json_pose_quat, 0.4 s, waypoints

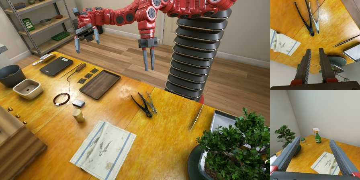R 673 -288 389, 68 73 -7, 69 -66 -28, 80. L 520 -80 240, 37 28 -89, -73 68 -9, 22. Camera 1035 184 679, -57 -41 -71, -52 85 -7
{"right": {"position": [0.673, -0.288, 0.389], "rotation": [0.360, -0.705, -0.195, -0.579], "gripper": 0.080}, "left": {"position": [0.520, -0.080, 0.240], "rotation": [0.231, -0.395, 0.888, 0.054], "gripper": 0.022}}

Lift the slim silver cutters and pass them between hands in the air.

{"right": {"position": [0.673, -0.288, 0.287], "rotation": [0.360, -0.705, -0.196, -0.579]}, "left": {"position": [0.507, -0.095, 0.125], "rotation": [0.241, -0.345, 0.903, 0.091]}}
